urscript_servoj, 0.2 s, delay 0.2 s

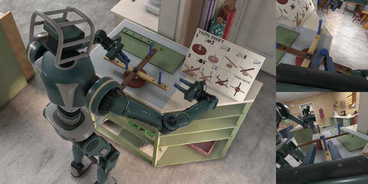R joints 45 55 -46 53 -29 99 -102, 479 -333 191, -1 100 -8, 100 1 0, 38. L joints 32 25 -40 124 -121 73 -11, 397 -23 197, 22 -76 -61, -96 -28 -1, 13. Torso joints 473. Base. Camera -477 -877 1598, 44 39 -81, 67 -74 1
servoj([0.7850, 0.9538, -0.8088, 0.9184, -0.4986, 1.7256, -1.7838]) # right
rq_move(166) # right
servoj([0.5589, 0.4407, -0.6975, 2.1555, -2.1118, 1.2797, -0.1957]) # left
rq_move(224) # left
set_torso([0.473])
set_base([0.000, 0.000, 0.0000])

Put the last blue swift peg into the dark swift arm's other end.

servoj([0.4985, 0.4134, -0.8201, 2.3240, -2.1453, 1.3163, -0.1817]) # left
rq_move(229) # left
set_base([0.000, 0.000, -0.0001])
